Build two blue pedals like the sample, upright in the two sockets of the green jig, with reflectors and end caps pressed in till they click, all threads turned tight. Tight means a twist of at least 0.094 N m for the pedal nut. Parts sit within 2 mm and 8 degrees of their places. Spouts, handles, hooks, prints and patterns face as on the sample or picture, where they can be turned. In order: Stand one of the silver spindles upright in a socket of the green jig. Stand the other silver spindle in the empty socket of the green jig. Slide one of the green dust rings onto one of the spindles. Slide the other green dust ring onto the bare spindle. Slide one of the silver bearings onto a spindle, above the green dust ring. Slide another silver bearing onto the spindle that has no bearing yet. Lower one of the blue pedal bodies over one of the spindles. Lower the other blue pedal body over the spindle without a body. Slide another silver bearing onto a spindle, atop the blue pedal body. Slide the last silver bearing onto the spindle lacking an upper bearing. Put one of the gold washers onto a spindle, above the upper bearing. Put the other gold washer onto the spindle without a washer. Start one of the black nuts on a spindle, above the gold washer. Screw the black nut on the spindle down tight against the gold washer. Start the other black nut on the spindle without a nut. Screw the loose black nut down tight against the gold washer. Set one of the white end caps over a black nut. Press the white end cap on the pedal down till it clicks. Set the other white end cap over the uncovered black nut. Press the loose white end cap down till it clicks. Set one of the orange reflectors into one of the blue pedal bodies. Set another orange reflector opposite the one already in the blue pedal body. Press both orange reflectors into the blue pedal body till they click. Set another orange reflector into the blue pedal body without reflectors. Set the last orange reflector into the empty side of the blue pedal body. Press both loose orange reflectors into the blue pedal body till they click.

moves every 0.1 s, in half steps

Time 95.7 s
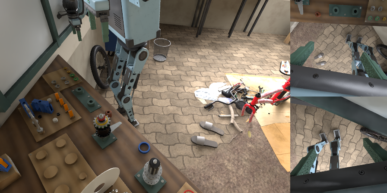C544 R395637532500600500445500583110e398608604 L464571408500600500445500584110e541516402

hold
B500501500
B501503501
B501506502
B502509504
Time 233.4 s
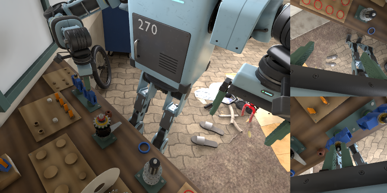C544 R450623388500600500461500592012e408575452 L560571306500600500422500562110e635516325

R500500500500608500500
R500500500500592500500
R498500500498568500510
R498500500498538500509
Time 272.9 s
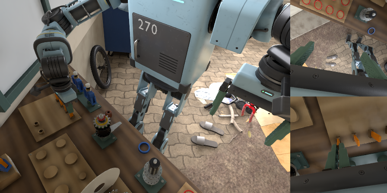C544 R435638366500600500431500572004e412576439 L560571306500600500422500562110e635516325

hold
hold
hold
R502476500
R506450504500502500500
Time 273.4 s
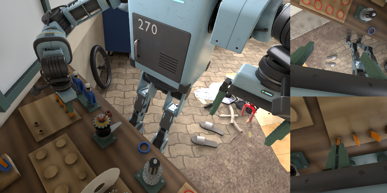C544 R435637366500600500431500572004e412575439 L560571306500600500422500562110e635516325

R520428515
R537422529500504500500
R553424540
R563436546502504500500e492480502
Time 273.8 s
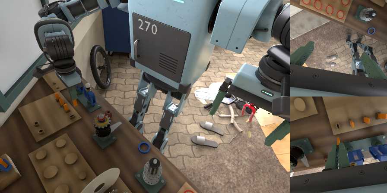C544 R442621371499600499432500574004e409571441 L560571306500600500422500562110e635516325

R567456548
R563480546502504498500
R545508531
R523524517
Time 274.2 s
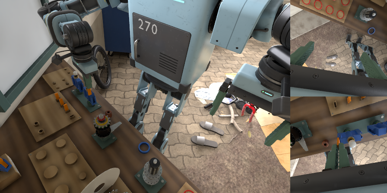C544 R455615380500600500434500575004e409571441 L560571306500600500422500562110e635516325

R510522506
hold
hold
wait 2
R498502502
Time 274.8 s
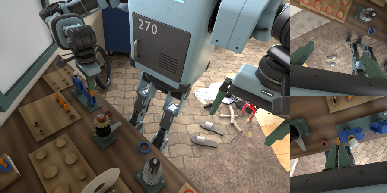C544 R456618381500600500434500575004e410572441 L560571306500600500422500562110e635516325

R498506502
R498512502
R500518500
R500522500500498500500
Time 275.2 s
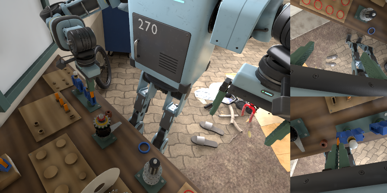C544 R456621381500600500434500575004e410573442 L560571306500600500422500562110e635516325

R500524500500496500500
R500526502500494500500
R502524502500494500500
R502514502
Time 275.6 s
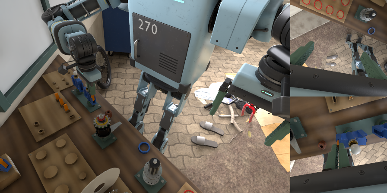C544 R456626381500600501432500573004e410575443 L560571306500600500422500562110e635516325

hold
R500500500
hold
R500500500500500500510
R500500500500500500509
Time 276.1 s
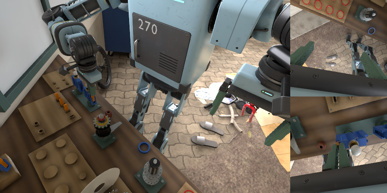C544 R456626381500600500431500573006e411576443 L560571306500600500422500562110e635516325

hold
hold
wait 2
R480486485
R457474473
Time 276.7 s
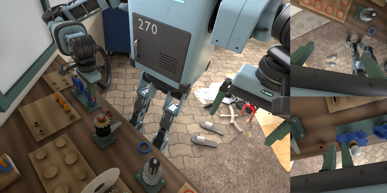C544 R456626381500600501431500573013e410575443 L560571306500600500422500562110e635516325

R427482466
R407504469
R401530479
R410548489e491496524
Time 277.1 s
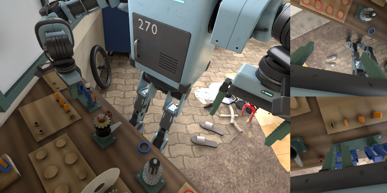C544 R439624375500600501431500573013e408571446 L560571306500600500422500562110e635516325

R436552496
R460542499
R484524499
hold
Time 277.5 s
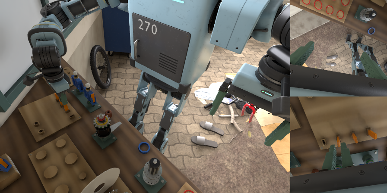C544 R427634374500600501431500573013e408572448 L560571306500600500422500562110e635516325

hold
hold
hold
R500514500
R502524500
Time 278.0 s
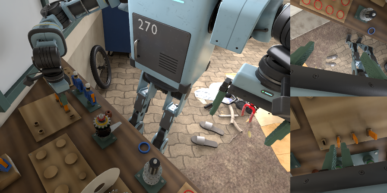C544 R427635374500600500431500573013e408573448 L560571306500600500422500562110e635516325

R502522500
R500510498
hold
hold
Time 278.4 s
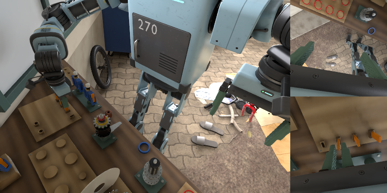C544 R427639374500600500431500573013e409574448 L560571306500600500422500562110e635516325

R500500500500500500487
hold
hold
hold
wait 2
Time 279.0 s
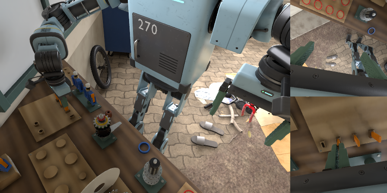C544 R427639374500600500431500573004e409574448 L560571306500600500422500562110e635516325

R502476502
R506450506
R515426520
R529420539500500500500
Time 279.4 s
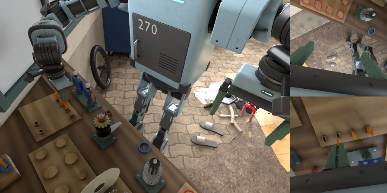C544 R428631375500600500431500573004e407571450 L560571306500600500422500562110e635516325

R542424551
R550436562e485472532
R552458566
R550480562
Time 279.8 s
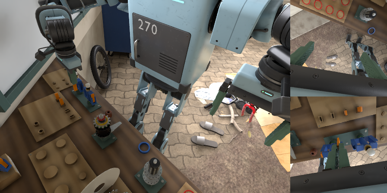C544 R439616388500600499431500573004e404566457 L560571306500600500422500562110e635516325

R535508543
R517524523
R508520508
hold
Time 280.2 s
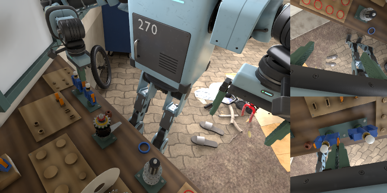C544 R444618394500600500431500573004e404567460 L560571306500600500422500562110e635516325

hold
R500502500
hold
hold
hold
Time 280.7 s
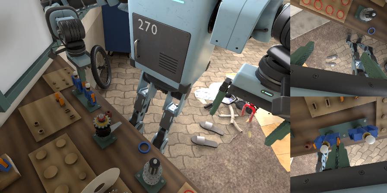C544 R444618394500600500431500573004e404567460 L560571306500600500422500562110e635516325

R504502498500504500500
R506506498500506500500
R504512498
R502518500
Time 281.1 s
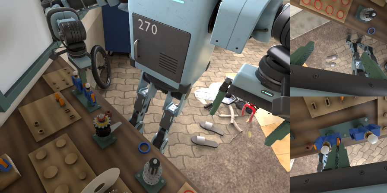C544 R445620394500600500433500575004e405568459 L560571306500600500422500562110e635516325

R500522500
R498522500500498500500
R500524498500496500500
R500524498500494500500
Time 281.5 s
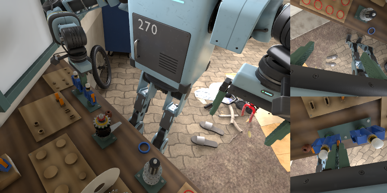C544 R445625393500600500432500573004e406570460 L560571306500600500422500562110e635516325

R500516500
hold
hold
hold
R498500500500500500510
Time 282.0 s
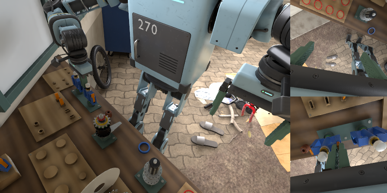C544 R445627394500600500431500572004e406571460 L560571306500600500422500562110e635516325

R498500500500500500509
hold
hold
hold
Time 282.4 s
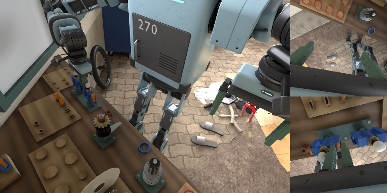C544 R444627394500600500431500572013e406571460 L560571306500600500422500562110e635516325

hold
hold
hold
R488476488
